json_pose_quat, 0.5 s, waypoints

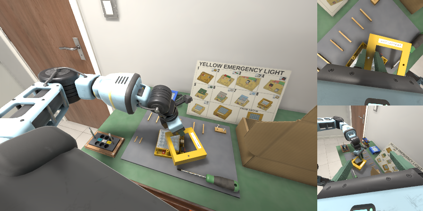R 376 -186 1349, 41 84 -35, 88 -25 41, 110. L 468 107 986, 30 -33 -90, -75 -66 -1, 24. Base. Camera 131 39 1415, 67 35 -66, 46 -89 0
{"right": {"position": [0.376, -0.186, 1.349], "rotation": [0.187, -0.581, -0.582, -0.538], "gripper": 0.110}, "left": {"position": [0.468, 0.107, 0.986], "rotation": [0.091, 0.886, -0.404, 0.209], "gripper": 0.024}, "base": [0.000, 0.000, 0.000]}

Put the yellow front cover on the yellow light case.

{"right": {"position": [0.376, -0.185, 1.350], "rotation": [0.186, -0.581, -0.581, -0.540]}, "left": {"position": [0.473, 0.145, 0.986], "rotation": [0.131, 0.785, -0.578, 0.182], "gripper": 0.022}}
